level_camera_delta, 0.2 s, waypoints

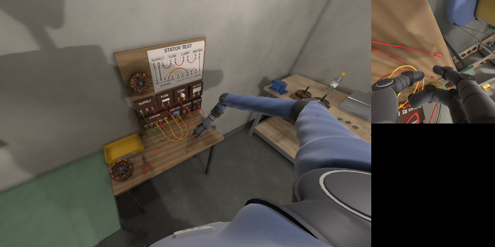R 67 814 667, -64 70 -31, 1 -39 -92, 1, tips 0 -32 170, 15 8 176, -15 -25 120. Base. Head -20 45. Camera 931, 0 72 70, 100 0 0

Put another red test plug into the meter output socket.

R478506471504481502500t500499500i500500500m500500500 B500500500
